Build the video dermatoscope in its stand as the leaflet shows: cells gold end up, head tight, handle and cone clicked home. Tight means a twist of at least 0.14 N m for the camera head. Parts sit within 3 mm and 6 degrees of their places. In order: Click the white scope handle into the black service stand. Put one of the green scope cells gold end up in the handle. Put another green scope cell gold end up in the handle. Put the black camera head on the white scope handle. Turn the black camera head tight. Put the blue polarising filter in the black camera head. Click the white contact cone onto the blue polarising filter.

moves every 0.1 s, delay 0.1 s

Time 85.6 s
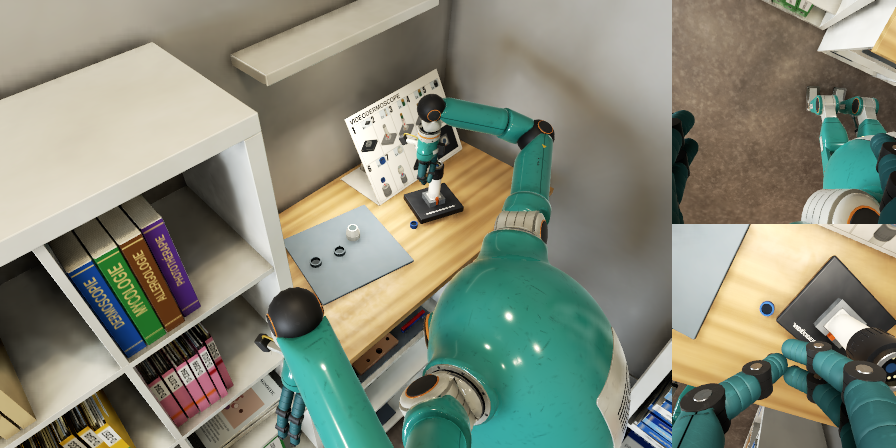C546 R549736524500600500544500590000t500494645i512506647m488506647e620703521 L479694342500600500547500588126t500575645i512426647m488426647e513663282

R499505499500493500500t500487500i500512500m500512500
R498509499500488500500t500481500i500517500m500517500
R498511498500484500500t500483501i500515501m500515501
R497512497500482500500
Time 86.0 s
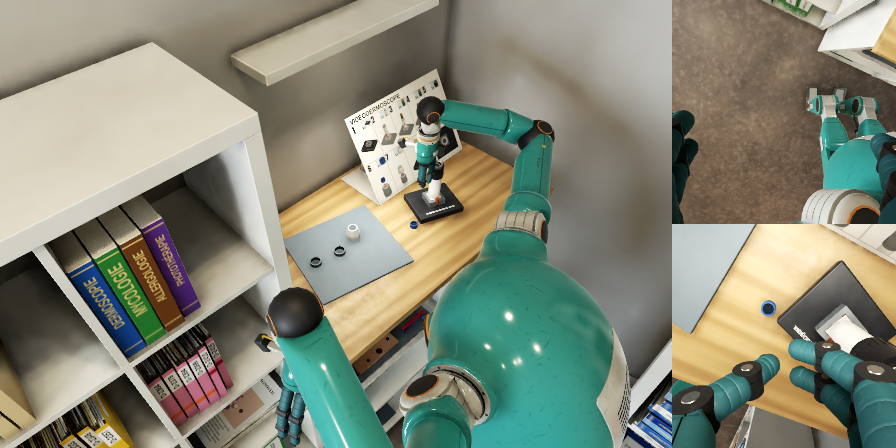C546 R549738523500600500533500594013t500485645i512515646m488515646e620704521 L479694342500600500547500588126t500575645i512426647m488426647e513663282

R497512497500481501500
R497513497500481500500i500502500m500502500
R497513498500481500500
R497513498500481500500
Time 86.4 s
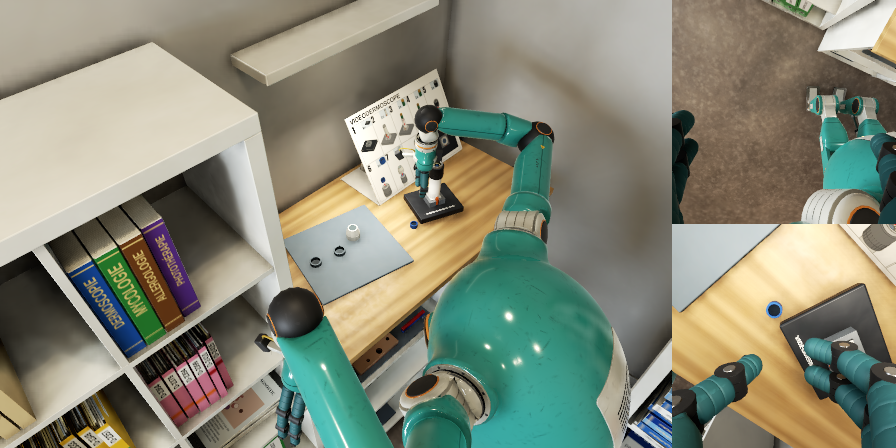C546 R548744522500600500505500600031t500475646i512523647m488523647e620705522 L479694342500600500547500588126t500575645i512426647m488426647e513663282

R497513497500482501500
R497513497500482501500
R497514497500481500500
R497514498500481500500
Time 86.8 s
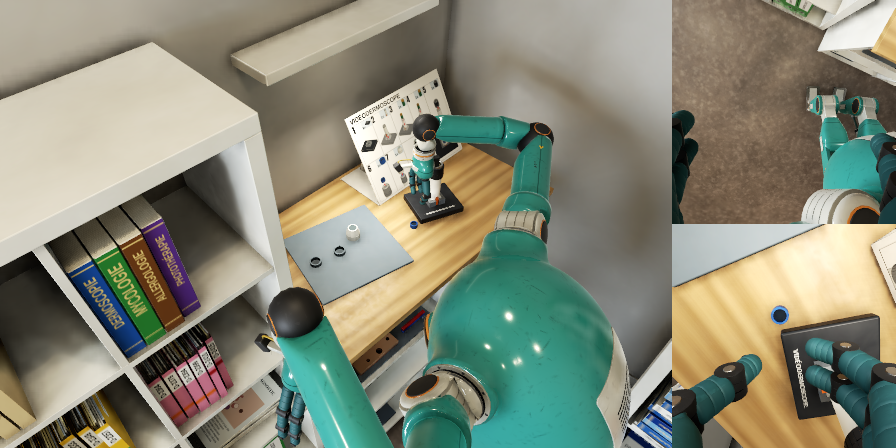C546 R546750521500600500477500597032t500475646i512524647m488524647e620706522 L479694342500600500547500588126t500575645i512426647m488426647e513663282

R497515498500482500500
R497516497500482500500
R497516497500482500500
R498517498500483501500
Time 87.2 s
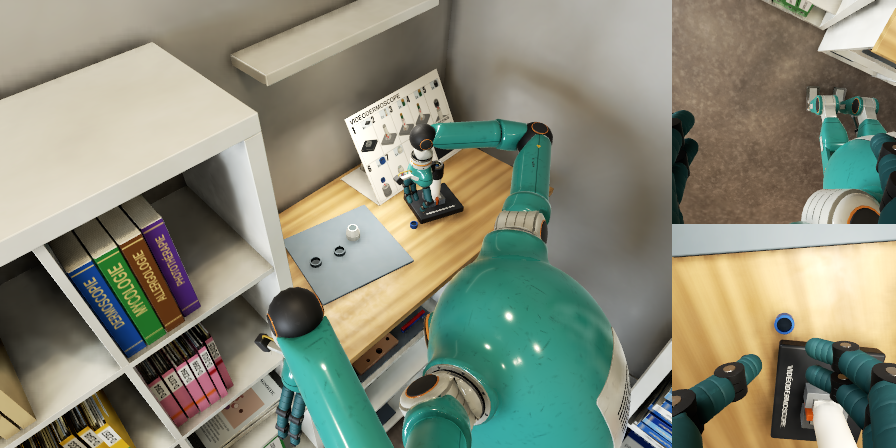C546 R545757520500600500450501586032t500475646i512524647m488524647e619705522 L479694342500600500547500588126t500575645i512426647m488426647e513663282

R498517498500486501500
R498516499500490500500
R499513499500494500500e498495500
R500507499
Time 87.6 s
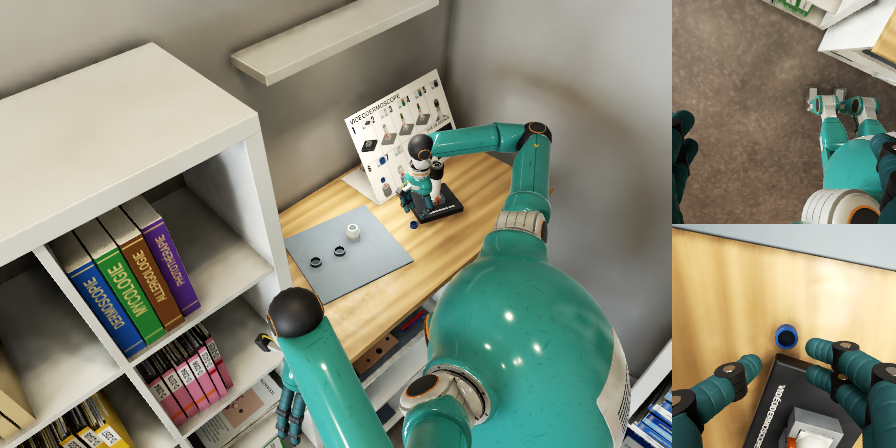C546 R544764519500600500432500574032t500475646i512524647m488524647e618705522 L479694342500600500547500588126t500575645i512426647m488426647e513663282

R500502500
hold
hold
R499506500
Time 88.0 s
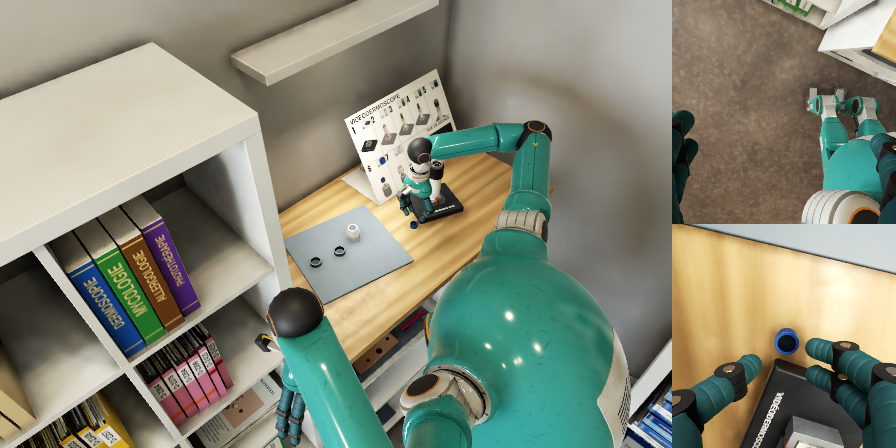C546 R544766519500600500431500572032t500475646i512524647m488524647e618704522 L479694342500600500547500588126t500575645i512426647m488426647e513662282

R499512500
R499515500501499500500
R499517499
R499515499
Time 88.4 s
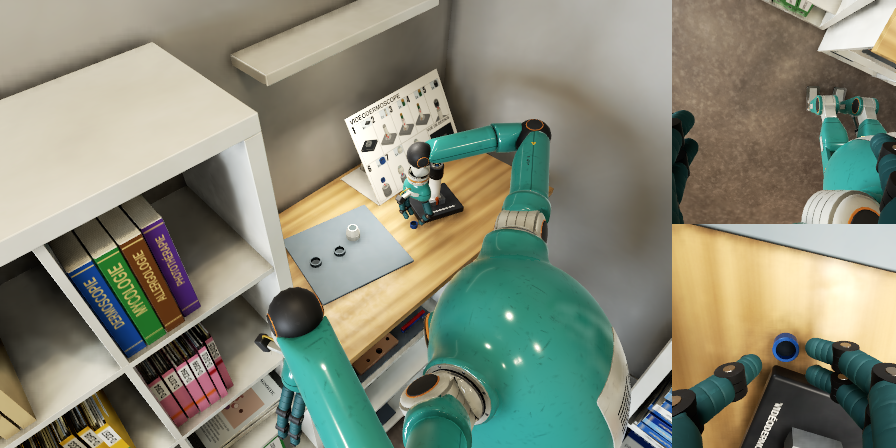C546 R543770519500600500431500572032t500475646i512524647m488524647e618703522 L479694342500600500547500588126t500575645i512426647m488426647e513662282

R500510500e497496500
R500505500e499498500
R500502500e500500500
Re500499500
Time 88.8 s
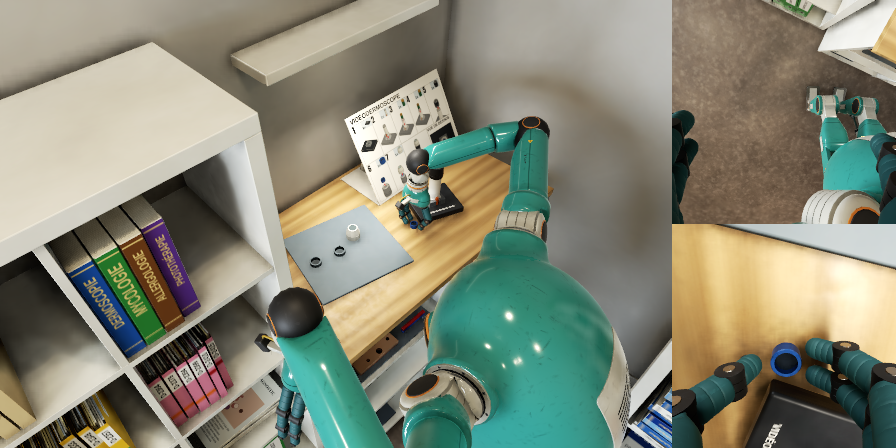C546 R543775519500600500430500572032t500475646i512524647m488524647e616701522 L479694342500600500547500588126t500575645i512426647m488426647e513662282

hold
hold
Rt500505500i500496500m500495500
Rt500506500i500495500m500494500
